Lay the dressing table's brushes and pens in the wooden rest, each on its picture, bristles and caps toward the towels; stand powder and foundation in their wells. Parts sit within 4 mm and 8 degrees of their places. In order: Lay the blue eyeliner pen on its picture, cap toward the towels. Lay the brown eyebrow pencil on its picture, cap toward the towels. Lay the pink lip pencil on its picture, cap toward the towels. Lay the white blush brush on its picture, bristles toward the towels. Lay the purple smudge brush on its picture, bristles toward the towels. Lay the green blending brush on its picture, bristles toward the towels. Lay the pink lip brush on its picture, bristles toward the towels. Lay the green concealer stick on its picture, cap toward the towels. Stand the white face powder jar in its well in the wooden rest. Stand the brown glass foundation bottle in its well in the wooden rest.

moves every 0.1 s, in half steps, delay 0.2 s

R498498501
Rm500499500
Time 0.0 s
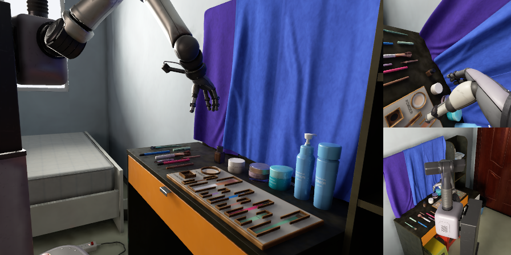C510 R507521456500600500563500578081t513490603i518589604m503590605r489590602e449423457

Ri498500500m500484499r500491501
Ri496500500m500463488r500464495
Ri496500500m501453468r502447473
Ri497500500m502465463r502457456
Rr502481464
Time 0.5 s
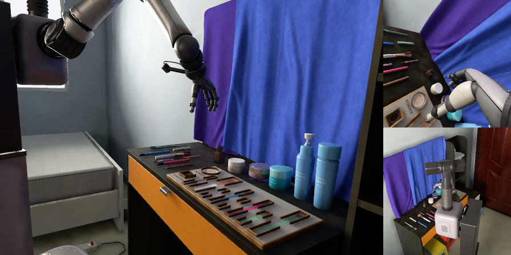C510 R507521456500600500563500578073t513490603i515589604m503562599r489565601e449423457

Rr501496481
Rm500499494
Rm500500496r500500495
B500496497
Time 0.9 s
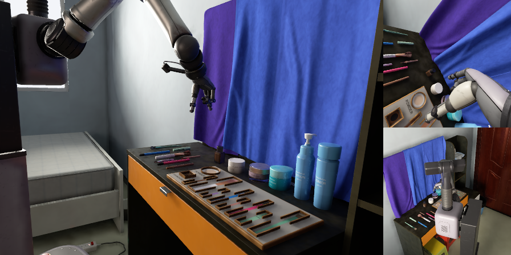C510 R507521456500600500563500578060t513489603i513589604m505536566r492533560e449423457

B499486488
B497473477
B495460466
B494449457
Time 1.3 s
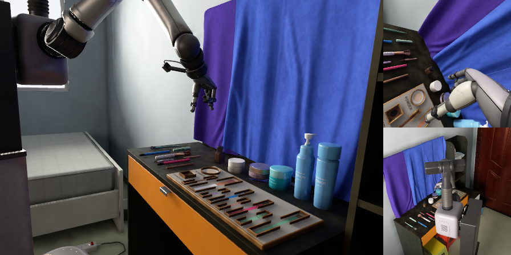C510 R509520451500600500564500576061t513489603i513589604m505536563r491534556e450423454

B493441451
B492438448
B491439448
B492442450
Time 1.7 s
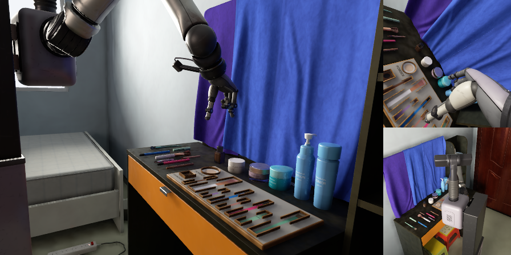C510 R520521413500600500574500567061t513489603i513589604m505536563r491534555e461423427

B493448455
B495458463
B497470474
B498483485
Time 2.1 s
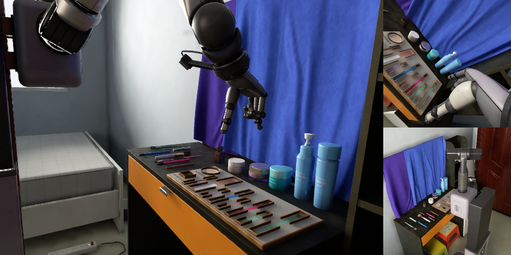C510 R526521371500600500583500556061t513489603i513589604m505536563r491534555e470423393

hold
hold
hold
hold
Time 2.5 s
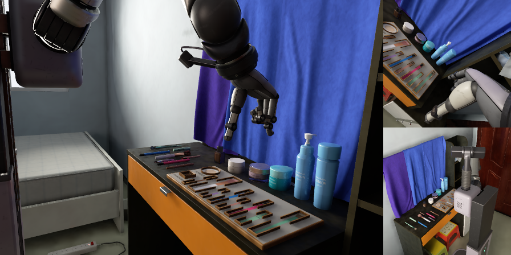C510 R526521360500600500585500553061t513489603i513589604m505536563r491534555e472423381

hold
hold
hold
hold
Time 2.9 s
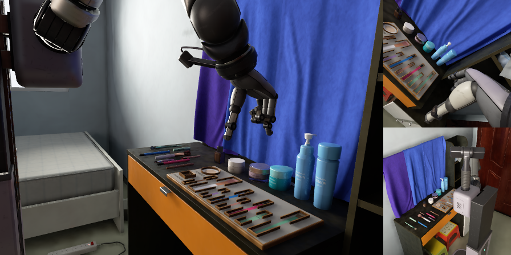C510 R526521361500600500585500553061t513489603i513589604m505536563r491534555e472423381

R498498505t500507501i500493501
R494498513500496500500t500510499i500489497
R486496531500492500500t500512494i500487491
R476494554500486500500t500512488i500488487
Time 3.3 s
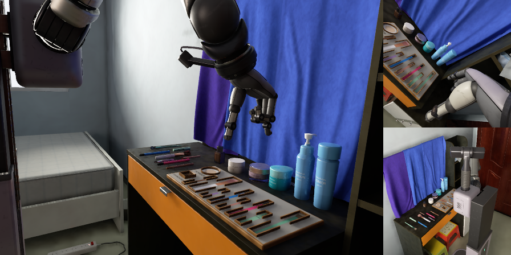C510 R526521361500600500585500553054t513493604i513584605m505536563r491534555e472423381

R465492582500478500500t500511488i500490490e492476546
R455490607500470500500t501512492i501490495e488470558
R448490622500466500500t501511497i501490499e481466558
R444488630500464500500t501508499i501495500e479466568
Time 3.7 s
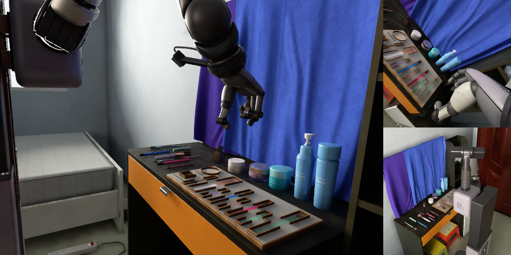C510 R522520371500600500579500561031t513509593i513568592m505536563r491534555e470420385

R441488631500462500500t500503499i500495500e478470577
R441488633500462500500i500496500
R442490635501462502500i500497500
R442488635501462502500t500502500
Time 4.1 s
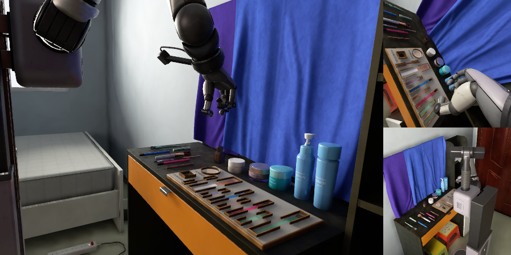C510 R512518394500600500564500577018t514518591i514559592m505536563r491534555e467414397

R441488633501462502500t500504500
R441488631500462500500t500502500i500497499m500500499e459482550
R441488633502462499500t500502500i500499500
R441488633502462499500t500502499i500497499
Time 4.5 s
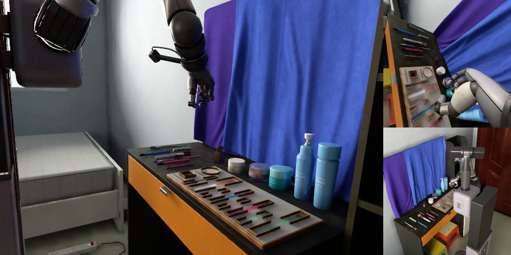C510 R502516417500600499544501590014t514520590i514557592m505536563r491534555e461410410

R441488633502462499500t501501500i500501500
R441490633501462502500
R441490633501462502500e463498550
R442488635500464500500e469500537
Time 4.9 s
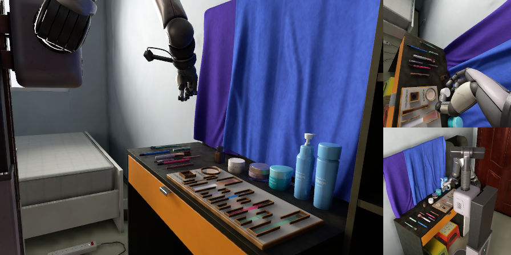C510 R492515441500600499522500597012t514522590i514556591m505536562r491534555e453408419

R441488633502464499500
R441488633502462499500e482506532
R441488633503462501500e497510527
R444488635503462501500e510514520
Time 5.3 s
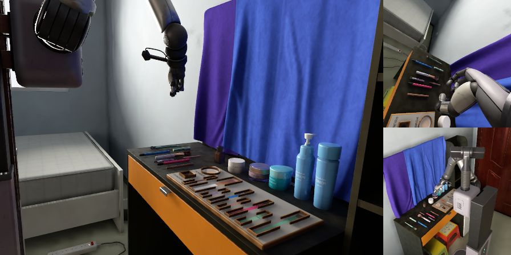C510 R483513461500600499503501600012t515522590i514557591m505536562r491534555e446407427

R444488635503464501500e516518524
R443488633502464499500e522524530
R444488630502464499500e519528540
R446488623502466499500e517532545
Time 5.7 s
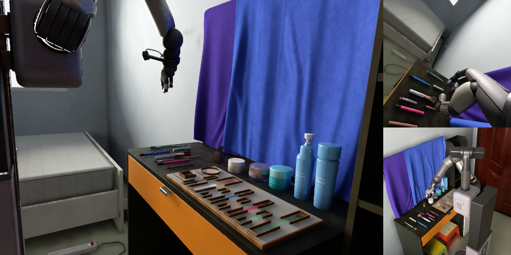C510 R472511488500600499477501597012t515522590i514557591m505536562r491534555e446410433

R456490604500470500500e517534540
R465492582501478502500e513530534
R477494552501486502500e510522522
R487496528503492501500e508512510
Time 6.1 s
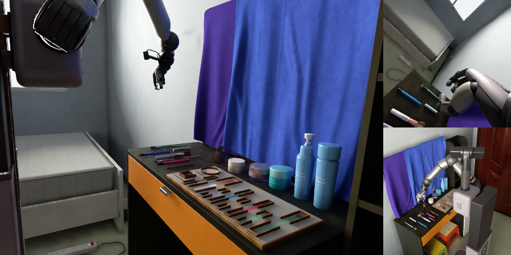C510 R464510507500600499459501591012t515522590i514557591m505536562r491534555e449415440

R493498511502496499500e507504502
R497498503
hold
hold
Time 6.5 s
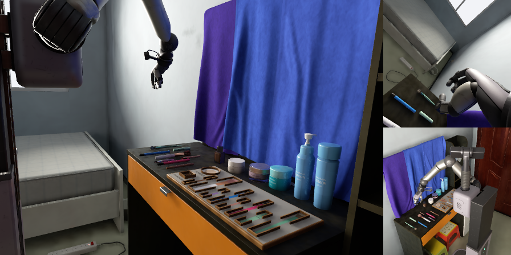C510 R461509514500600500453500588012t515522590i514557591m505536562r491534555e450418443

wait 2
R500500500
R500504500
R500512500e500514500
R498524501e499526498
R498536501e499538498
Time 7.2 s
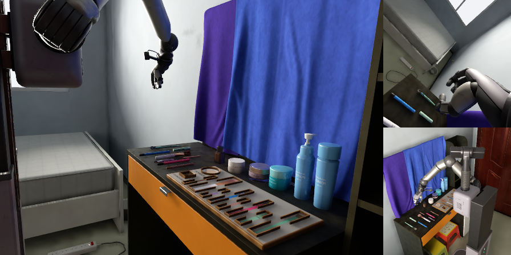C510 R461509514500600500453500588012t515522590i514557591m505536562r491534555e451418443

R498544501e500544500
R499554498e503550501
R499560498e505554502
R497558499e503554501
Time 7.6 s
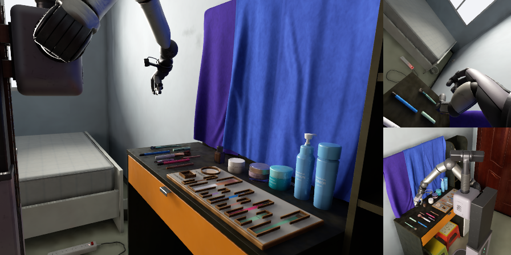C510 R461516514500600500453500588012t515522590i514557591m505536562r491534555e451424443

R498554501e503554501
R498552501e500552500
R498548501e500550500
R500548500e500550500
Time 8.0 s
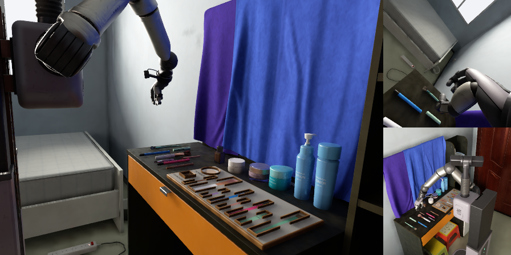C510 R461527514500600500453500588012t515522590i514557591m505536562r491534555e451433443

R500546500e497548499
R500550500e500550500
R498548501e500550500
R498552501e500550500
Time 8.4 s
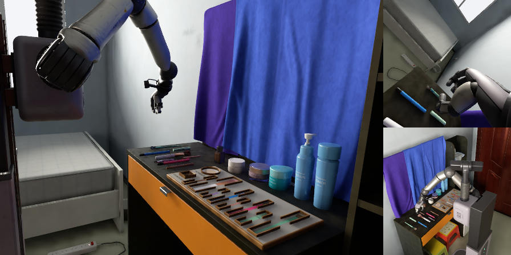C510 R461535514500600500453500588012t515522590i514557591m505536562r491534555e451442443

R498548501e500550500
R497548499e497548499
R499548498e499550498
R499550498e500552500
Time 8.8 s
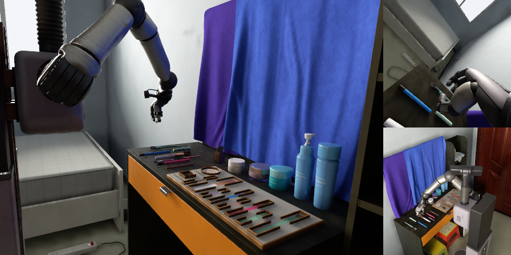C510 R461544514500600500453500588012t515522590i514557591m505536562r491534555e451451444

R500550500e500552500
R498550501e500550500
R498548501e500550500
R498548501e500550500
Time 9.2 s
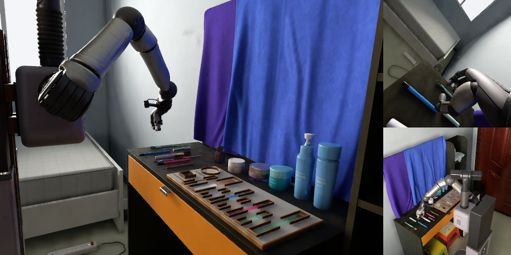C510 R461553514500600500453500588012t515522590i514557591m505536562r491534555e451460443

R500550500e500550500
R500548500e500550500
R500550500e500550500
R498546501e497548499
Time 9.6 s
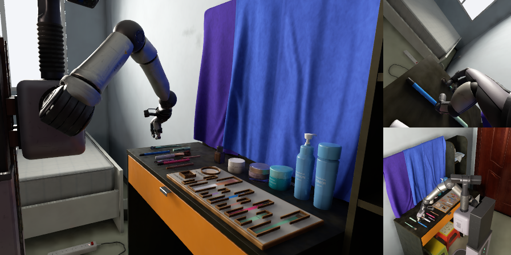C510 R461562514500600500453500588012t515522590i514557591m505536562r491534555e451469443

R498540501e495546498
R498530501e494538496
R498518501e495524498
R500508500
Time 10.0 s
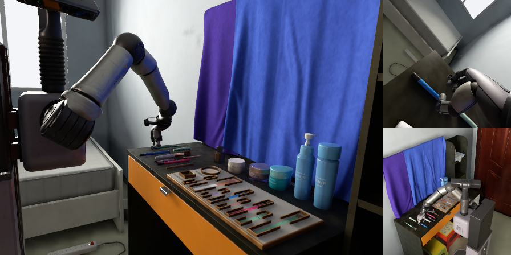C510 R461570514500600500453500588012t515522590i514557591m505536562r491534555e451478443

hold
hold
hold
hold
R497502499
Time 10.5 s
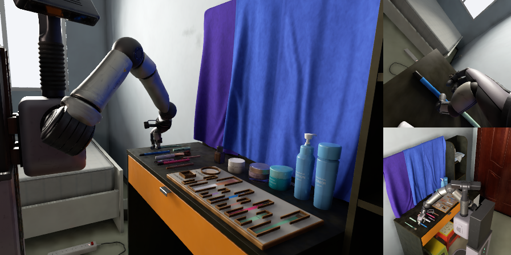C510 R461572514500600500453500588012t515522590i514557591m505536562r491534555e451481443

R499506496
R499510496
R499512496
R499514498
R497514499
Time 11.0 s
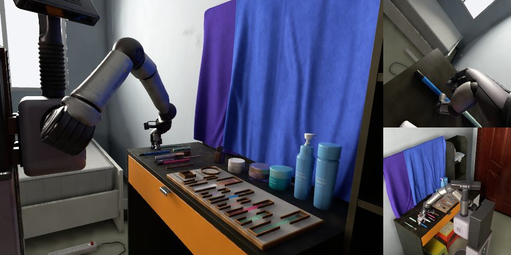C510 R461573513500600500453500588012t515522590i514557591m505536562r491534555e451481443

R498514501
R498514501
R500512500
R500510500
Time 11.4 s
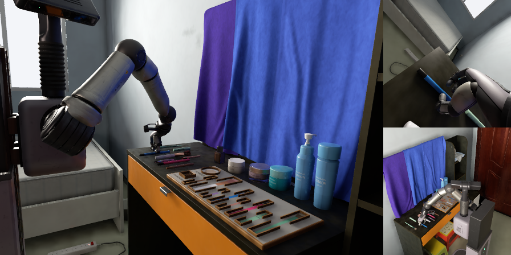C510 R461576513500600500453500588012t515522590i514557591m505536562r491534555e452482444

R500508500
R500508500
R498508501
R498508501
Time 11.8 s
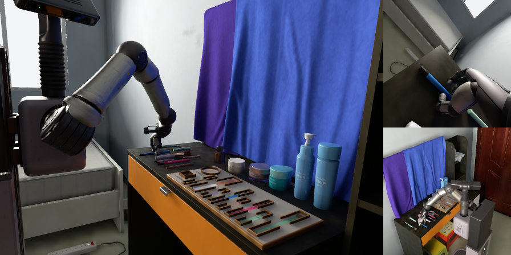C510 R461577513500600500453500588012t515522590i514557591m505536562r491534555e453483444

R497506499
R500500500
Ri500501501
hold
Rt499500500
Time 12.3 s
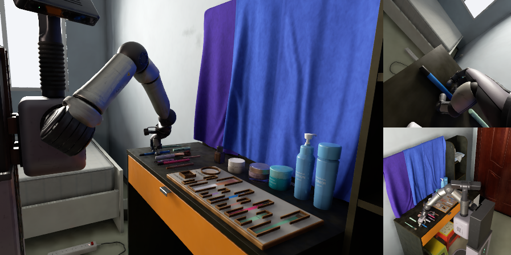C510 R461578513500600500453500588012t515522590i514557591m505536562r491534555e454484444

R498500501i499501501
hold
Rt501502500i500499501
Rt501505500i501496501
hold
R499500498i500495500
Rt500502500i500495500
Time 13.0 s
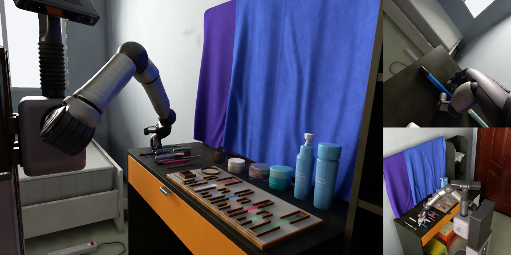C510 R461578514500600500453500588009t515524590i515555592m505536562r491534555e454484445

Ri500495500
Rt500502500i501495500
Rt500502500i501495500m500500501
Rt500501500i500499500
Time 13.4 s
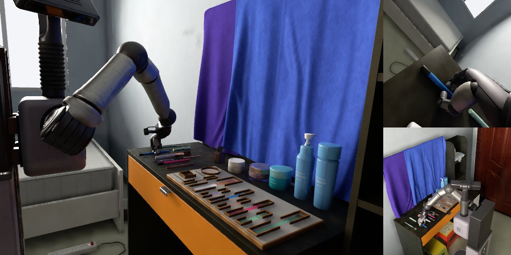C510 R461578513500600500453500588003t515527590i515550591m505536562r491534555e454484444

Rt500501499i500499499m500501500
Rt500503498i500497498m500500497r500500498
R498490501
R498476501t500504499i501496499m500500497r500500497
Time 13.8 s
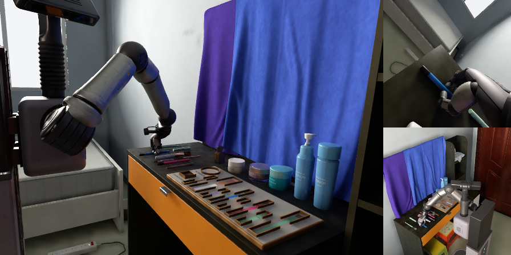C510 R461578513500600500453500588002t515528590i516548591m505537562r491534555e453484444

R501460497500504500500m500500497
R505454490500508500500r500500498
R515452473500524500500i500496498m500500497r500500498
R529452453500542500500t500504498i500495498r500500498
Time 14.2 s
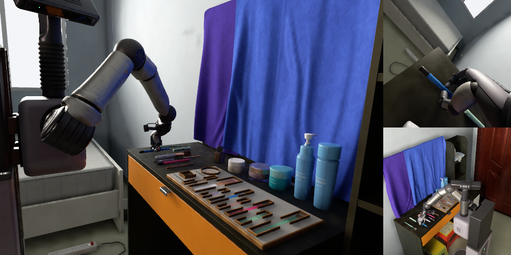C510 R461574513500600500454500589001t515529590i516547592m505537558r491534552e451482444

R549460421500566500500e474448426
R566470396500588500500t501504498m500501498r500501498e476446413
R577482377500606500500e479452405
R584492366500616500500e485462405
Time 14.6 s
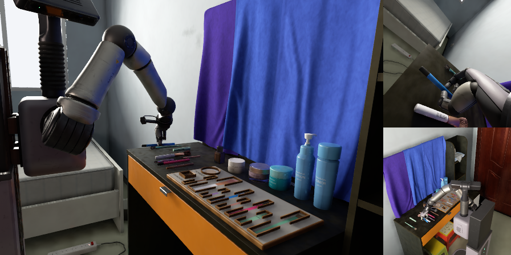C510 R467566504500600500481500598000t514528590i515546592m505537556r491534550e447474436

R587498362498618501500e500474404
R586500361498620501500e518486399
R588500360498620501500e522496406
R587502358497622499500e508498435
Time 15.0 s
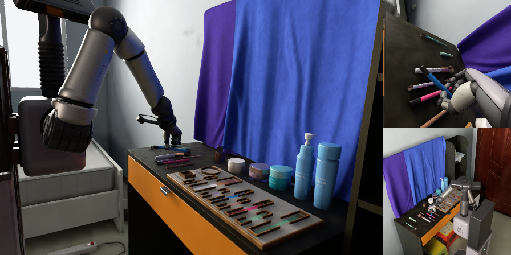C510 R482564480500600501549499587001t515528590i516546592m505538554r491535549e445467418

R588502360497622499500e493496471
R587500362497622499500e492496497
R590498364497620499500e501500508
R589498362497620499500e511504524
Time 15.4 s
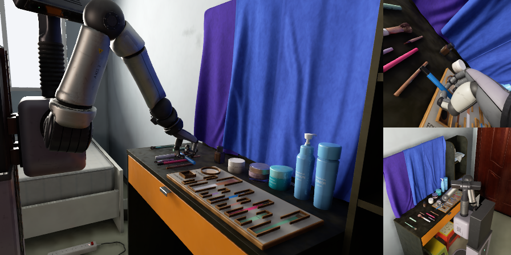C510 R497565455499600501595500532001t515528590i516546592m505538554r491535549e447466405

R589502362497620499500e528512528
R590506364497620499500e549520527
R585512374497612499500e565530518
R577518386497602499500e571538514
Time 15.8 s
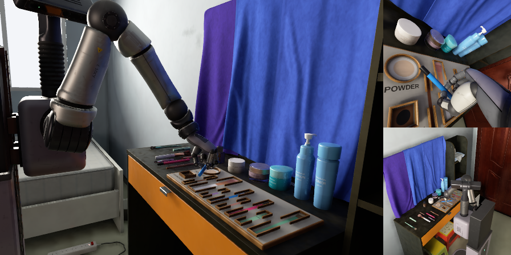C510 R511565434499600501595501469001t515528590i516546592m505538554r491535549e449467406

R559522412497578499500e564538510
R541524438497554499500
R521520466499530498500
R510516486499514498500
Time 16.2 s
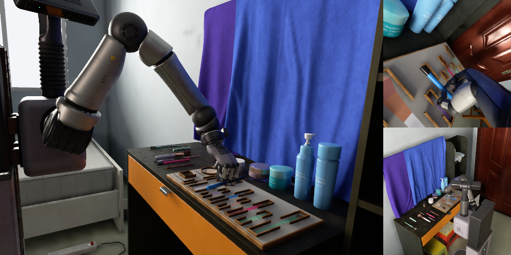C510 R525569412499600501555501417001t515528590i516546592m505538554r491535549e460472408

hold
hold
hold
hold
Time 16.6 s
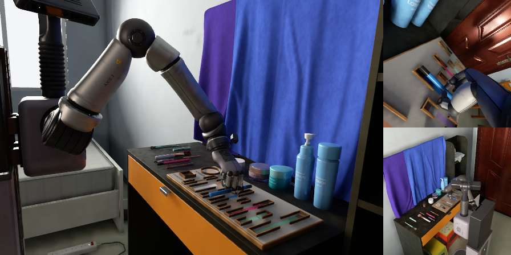C510 R527571409499600500547501412001t515528590i516546592m505538554r491535549e465475410

hold
hold
R499496503
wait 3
R498504501
R496508500
R496514500
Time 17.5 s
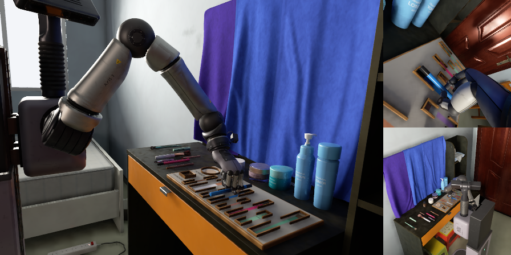C510 R527571409500600500547500412001t515528590i516546592m505538554r491535549e464475410

R497516499
R498512501
hold
hold
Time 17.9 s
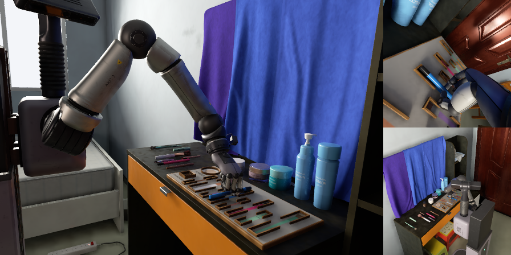C510 R527573409500600500547500412001t515528590i516546592m505538554r491535549e465476411

hold
Rt500503499i501497498r500501499
Rt500501500i500499500r500501500
Rt500499500i500501500r500499500
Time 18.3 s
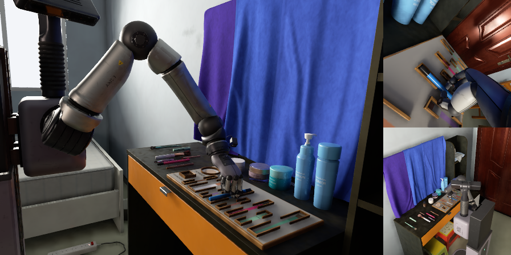C510 R527574409500600500547500412001t515528590i516546592m505538554r491535549e466476411

Rt500498500i499502500r500499501
Rt500497500i499503500
Rt500496500i499504500
Rt500497500i499506500m500499504r500500503
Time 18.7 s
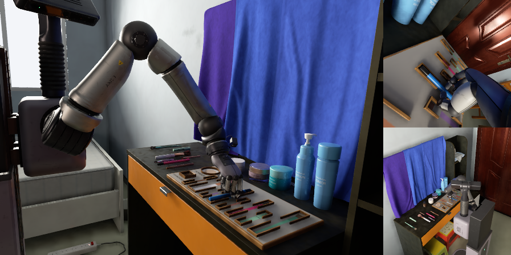C510 R527574409500600500547500412004t515527591i515548592m505538554r491534549e466476411

Rt500499500m500500505r500499504
Rm500500505r500499505
Rt500501500m500500504
Rm500499503
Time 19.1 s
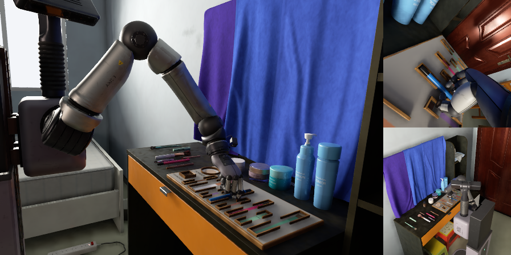C510 R527574409500600500547500412009t515524591i515554592m505537558r491534552e466476411

R498488501m500500502
R498478501i500500499r500500501
R497470503m500500501
R493466511
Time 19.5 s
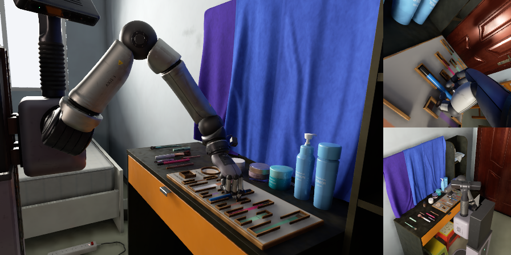C510 R527573409500600500547500412009t515524591i514555592m505537561r491533555e465476411

R482464532e478484500
R469466554e474484510
R452472582e468484529
R437480605e466488545
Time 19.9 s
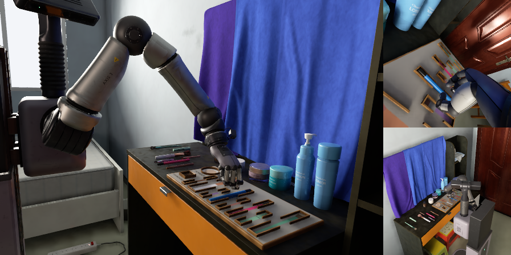C510 R526568411500600500547500412008t515525591i515555591m505536562r491533555e462474410

R427488624e466494558
R424494632e468500563
R421498635e472504566
R421500635e472510568
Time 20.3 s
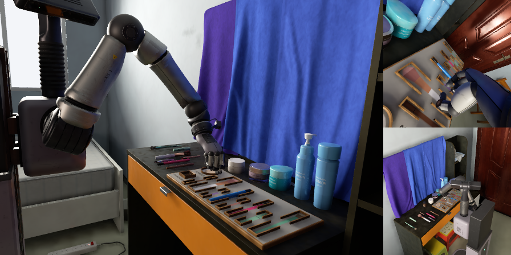C510 R515564430500600500547500412008t515525591i515555591m505536562r491533555e456472417

R421504635e476516571
R422510632e476524573
R429518623e485528568
R436524608e503534554
